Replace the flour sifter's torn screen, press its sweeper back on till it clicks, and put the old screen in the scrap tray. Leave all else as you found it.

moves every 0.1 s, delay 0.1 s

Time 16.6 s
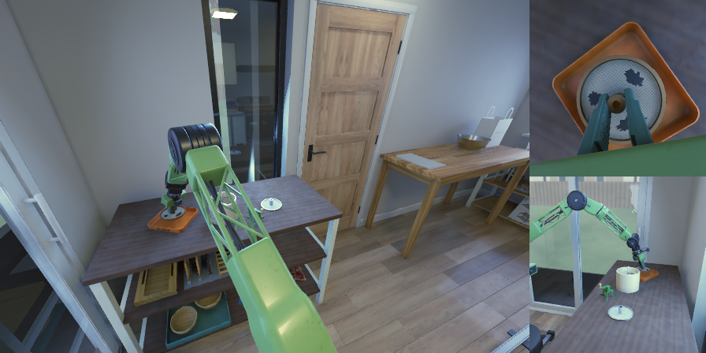C527 R369670477464591523554500584021e447548385

hold
R500509500
R500518500
R499523500
R500521500
R500516500
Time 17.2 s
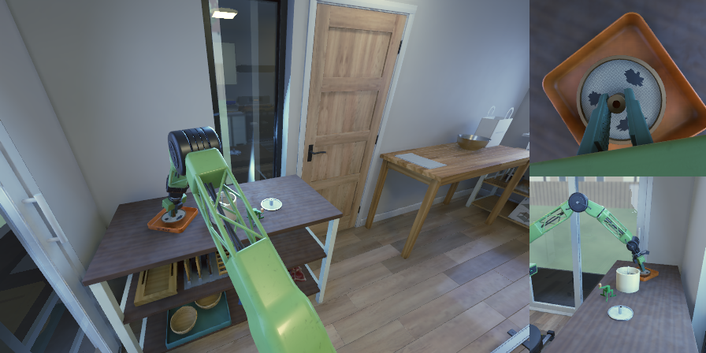C527 R369677477464591523554500584021e446551387

R500511500
hold
hold
R500502500
hold
R500502500500500500527
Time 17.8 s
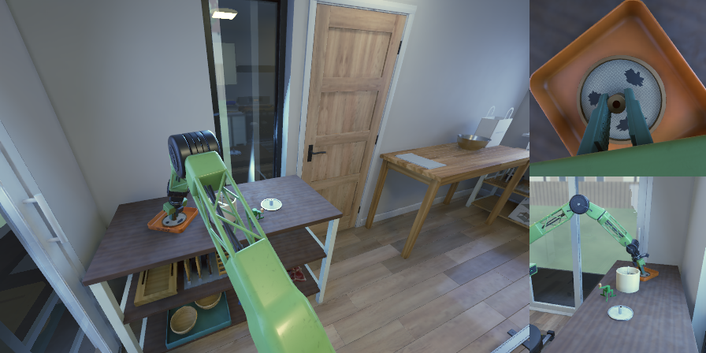C527 R369681477464590523554500584021e445553388

hold
R500502500
hold
hold
hold
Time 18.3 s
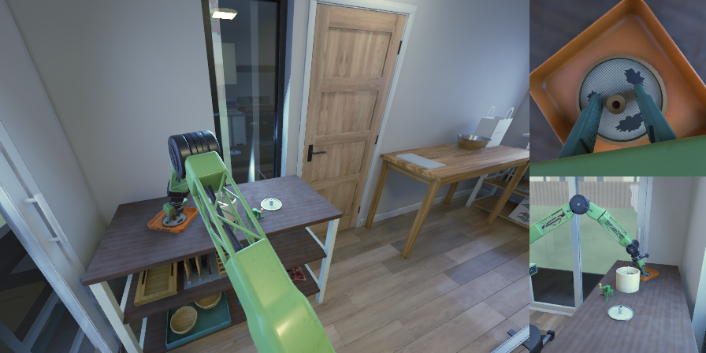C527 R369682477464591523554500584048e445554388

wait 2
R500493500
R500485500
R500477500
R502474500
R510468503500502500500
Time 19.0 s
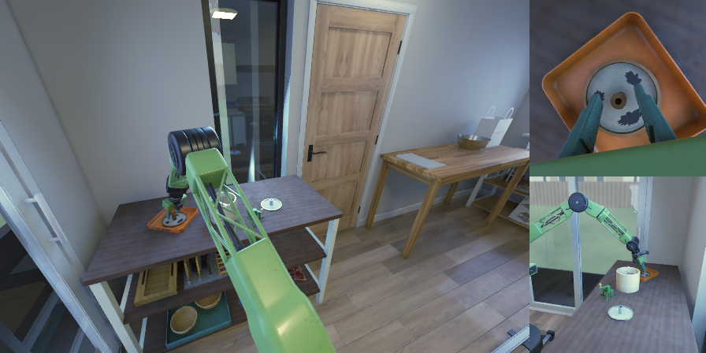C527 R369673477464590523554500584048e447549386

R521465505500504500500
R533467508500505500500
R541469510500505500500
R546472512500505500500
R548476511500505500500
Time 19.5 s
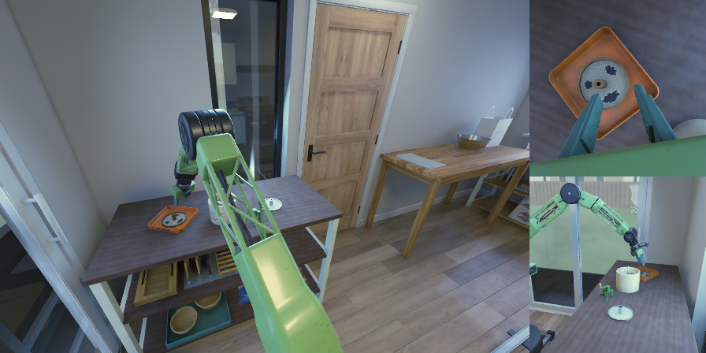C527 R385656481466590526560500580048e457538383

R549478512500505500500
R550480512500505500500
R551483512500506500500
R551485512500506500500
R552487512500505500500
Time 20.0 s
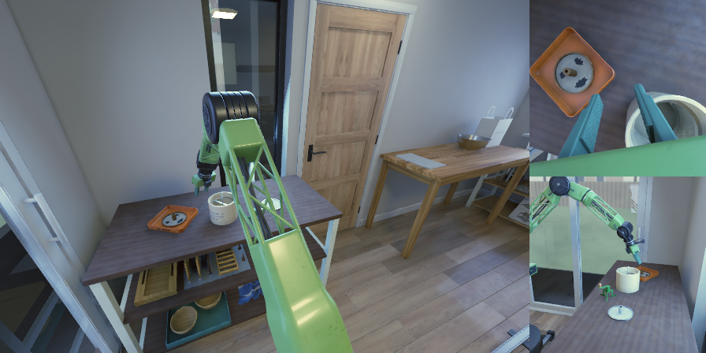C527 R415644488468590530569500572048e477525381

R553490513500505499500
R553492513500506499500
R553495512500506500500
R554497513500505500500
R554498513500505500500
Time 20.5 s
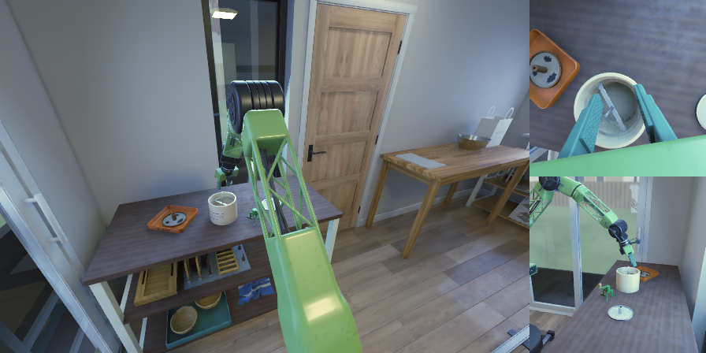C527 R445640494472590533576500565048e493520382

R553503513500505500500
R553506512500505500500
R553509513500506500500
R552512512500506500500
R551517512500505499500
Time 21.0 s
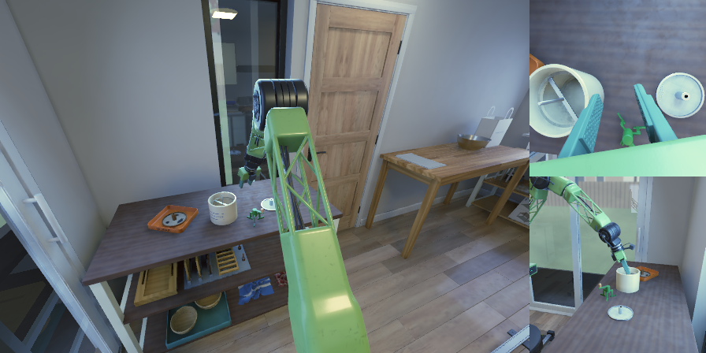C527 R472643500474590536582501558048e505519385

R550521512500505499500
R547525511501506500500
R545528510501506500500
R541532510500505500500
R537533509500505500500
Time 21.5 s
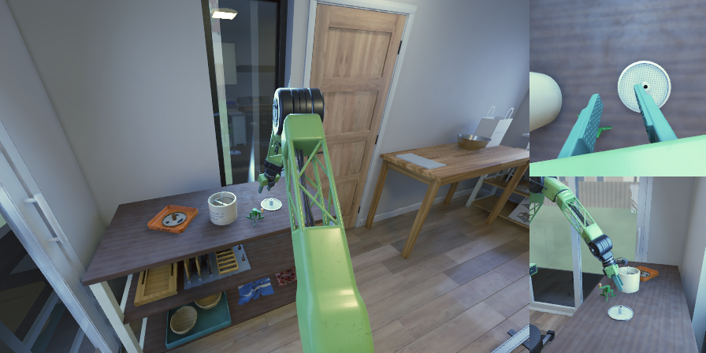C527 R500659507478590539588500548048e521527394

R528527506500505500500
R518518504500504500500
R508510502
hold
hold
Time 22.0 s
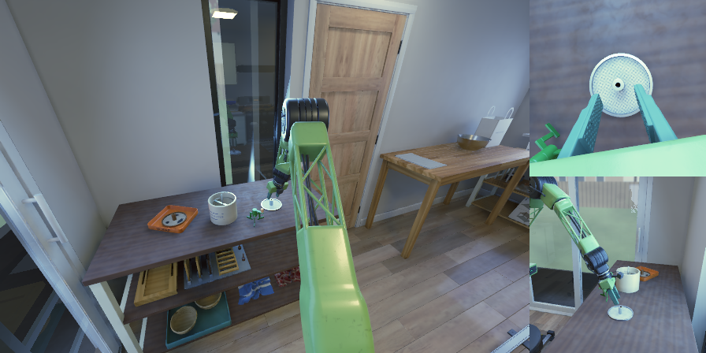C527 R509668509480590540590500543048e525532399

hold
R498507505
R496515511
R494525513500501499500
R495528511
